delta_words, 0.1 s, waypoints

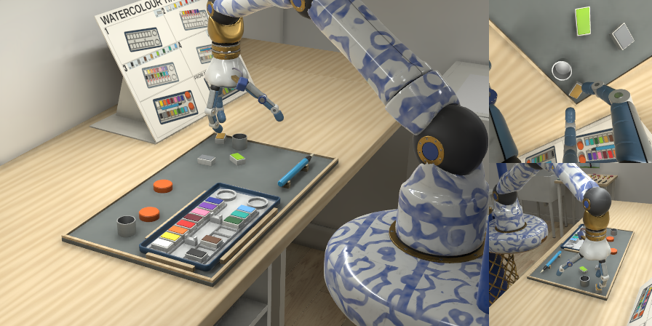R -36 661 1623, 1 100 0, -99 1 14, 100, tips 0 -112 126, 25 14 147, -30 17 147. Base. Camera 716, 0 42 91, 100 0 0

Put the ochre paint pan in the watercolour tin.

R left 1 down 22 away 2 ccw 1 open 1t500500500i500499500m500500500 B501500500
